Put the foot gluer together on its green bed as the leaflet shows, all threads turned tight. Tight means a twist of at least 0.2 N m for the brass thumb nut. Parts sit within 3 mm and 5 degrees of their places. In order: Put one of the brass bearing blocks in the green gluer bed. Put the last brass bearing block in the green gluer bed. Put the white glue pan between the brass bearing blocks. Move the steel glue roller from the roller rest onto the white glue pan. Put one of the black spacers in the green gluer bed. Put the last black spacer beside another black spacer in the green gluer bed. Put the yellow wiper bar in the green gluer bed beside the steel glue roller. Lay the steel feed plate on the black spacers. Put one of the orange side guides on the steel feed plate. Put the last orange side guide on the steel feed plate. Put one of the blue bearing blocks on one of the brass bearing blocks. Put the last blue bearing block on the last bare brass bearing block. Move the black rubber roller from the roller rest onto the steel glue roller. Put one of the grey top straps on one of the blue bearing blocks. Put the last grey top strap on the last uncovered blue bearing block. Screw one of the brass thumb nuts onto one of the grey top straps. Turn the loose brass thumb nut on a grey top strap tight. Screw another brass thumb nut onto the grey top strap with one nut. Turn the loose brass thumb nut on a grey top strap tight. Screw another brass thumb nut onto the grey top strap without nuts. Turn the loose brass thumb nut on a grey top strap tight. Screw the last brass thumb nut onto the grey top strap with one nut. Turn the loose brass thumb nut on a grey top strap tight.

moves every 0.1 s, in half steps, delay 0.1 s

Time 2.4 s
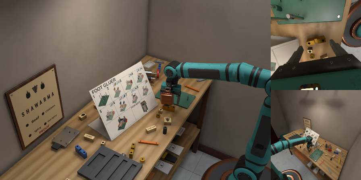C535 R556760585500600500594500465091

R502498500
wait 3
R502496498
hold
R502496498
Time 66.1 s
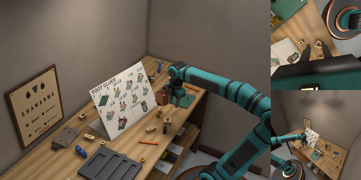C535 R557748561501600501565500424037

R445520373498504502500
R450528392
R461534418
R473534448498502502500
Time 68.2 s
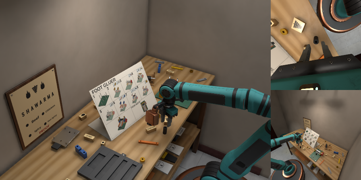C535 R545758534500600500563500422037

R500544498
R500548498
R502542498
R502530498
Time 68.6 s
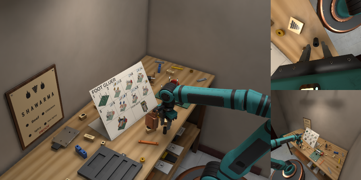C535 R545765534500600500563500422037

R502516500
hold
hold
R500498498
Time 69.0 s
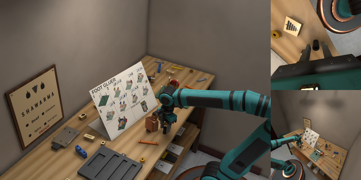C535 R545769534500600500563500422037

R500498498502500500473
hold
hold
hold
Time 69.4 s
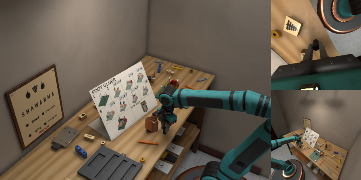C535 R545769534500600501563500422021

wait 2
R502486500
R502470500
R502450500
R503436505
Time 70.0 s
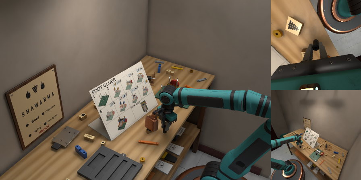C535 R545766534500600501563501422021

R515428524500502500500
R529430551
R548440579500506500500
R559452599500506498500
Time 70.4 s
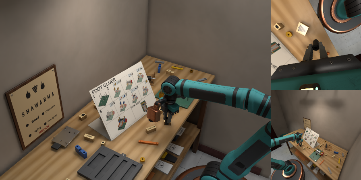C535 R548754540499600500562500422021

R565462610502508498500
R569470617502508498500
R572478621502510498500
R573480625502510498500
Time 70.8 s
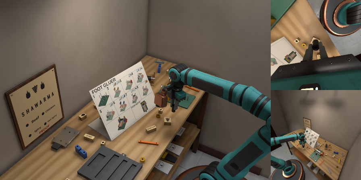C535 R561747562499600500558500418021

R577484630503510496500
R580486634502510498500
R580494634500510498500
R577502628500510498500
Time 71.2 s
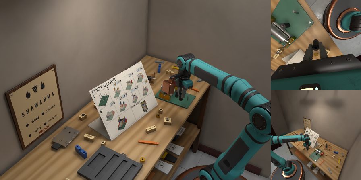C535 R573744583499600500553500415021

R567512614
R554522588502506498500
R538528562
R523530536
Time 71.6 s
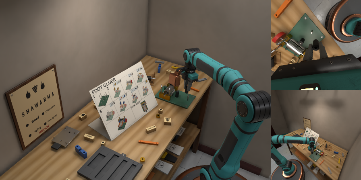C535 R584747602499600499549500413021

R512524516
R505514505
hold
R500500498
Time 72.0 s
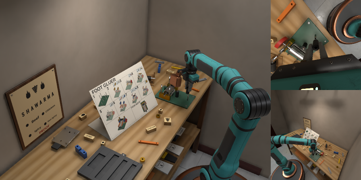C535 R586751606500600500549500413021

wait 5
R501498496
hold
hold
hold
